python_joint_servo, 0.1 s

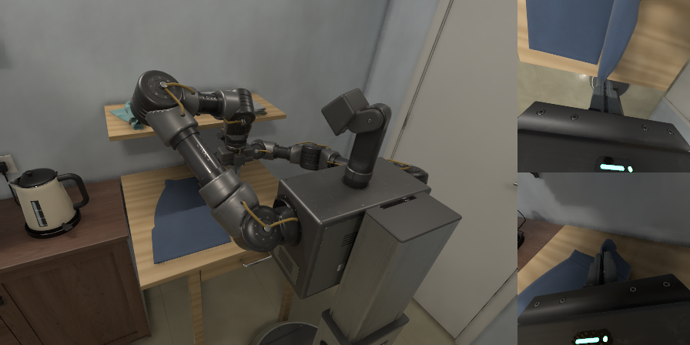R joints 76 -8 -81 49 -21 -27 -97, 770 174 941, 74 51 -44, 57 -82 0, 4. L joints 136 29 -107 129 -69 35 11, 391 186 1073, 0 1 -100, 1 -100 -1, 3. Torso joints 668. Base. Camera -352 499 1623, 74 -40 -54, -44 -90 7
right.servo_j([1.333, -0.145, -1.409, 0.859, -0.360, -0.464, -1.696])
right.gripper.move(0.004)
left.servo_j([2.380, 0.508, -1.872, 2.257, -1.206, 0.607, 0.192])
left.gripper.move(0.003)
torso.move(0.668)
base.move(0.000, 0.000, 0.000)

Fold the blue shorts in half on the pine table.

right.servo_j([1.326, -0.096, -1.407, 0.932, -0.364, -0.502, -1.681])
right.gripper.move(0.002)
left.servo_j([2.374, 0.487, -1.862, 2.250, -1.199, 0.607, 0.185])
left.gripper.move(0.002)
base.move(0.002, 0.000, 0.024)
